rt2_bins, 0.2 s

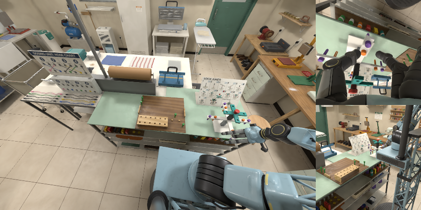R 388 -322 1093, 31 15 -94, -37 93 3, 40, tips 0 -33 176, 30 124 157, 0 31 178, -30 125 157. Base. Camera 12 215 1852, 58 10 -81, 16 -99 0

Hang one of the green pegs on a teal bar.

0 128 128 128 128 128 128 187 128 128 128 128 128 128 128 128 128 128 128 128 128 128 128
